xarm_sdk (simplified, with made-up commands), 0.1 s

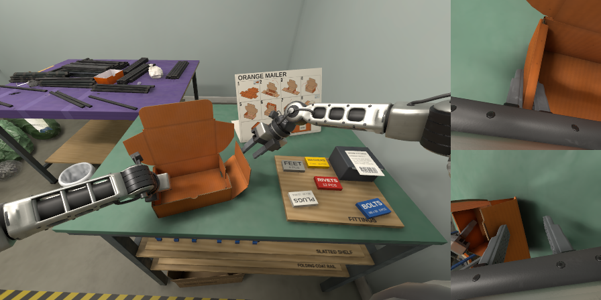R 531 -223 100, 21 55 -81, 2 -83 -56, 53. L 517 113 25, 51 2 -86, 2 -100 -1, 9. Base. Head -15 43. Camera 119 -22 527, 71 -19 -68, -26 -97 0
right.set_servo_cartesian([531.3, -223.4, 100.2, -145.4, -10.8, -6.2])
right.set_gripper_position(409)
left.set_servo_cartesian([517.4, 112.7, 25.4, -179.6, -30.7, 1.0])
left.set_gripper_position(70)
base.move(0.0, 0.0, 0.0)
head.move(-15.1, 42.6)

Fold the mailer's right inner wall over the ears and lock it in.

right.set_servo_cartesian([531.6, -171.3, 109.2, -144.2, -14.5, -9.0])
right.set_gripper_position(468)
left.set_servo_cartesian([518.4, 113.5, 14.2, -179.6, -31.9, 1.2])
left.set_gripper_position(3)
